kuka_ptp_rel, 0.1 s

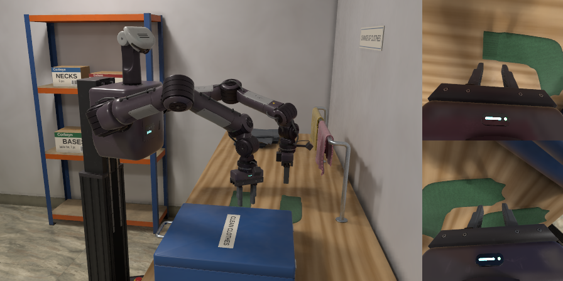R joints 113 8 -129 85 -56 25 36, 524 -45 97, 0 0 -100, -75 -66 0, 40. L joints 99 23 -117 55 -75 20 131, 626 235 97, 0 0 -100, 14 -99 0, 39. Torso joints 686. Base. Camera 824 -1312 674, -31 91 -26, 95 32 0

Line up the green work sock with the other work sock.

R: PTP_REL {A1 -2.35, A2 -0.05, A3 1.43, A4 -1.09, A5 -2.01, A6 -2.92, A7 -1.03}
L: PTP_REL {A1 -1.36, A2 -1.47, A3 -0.73, A4 -2.99, A5 0.84, A6 0.72, A7 -1.00}
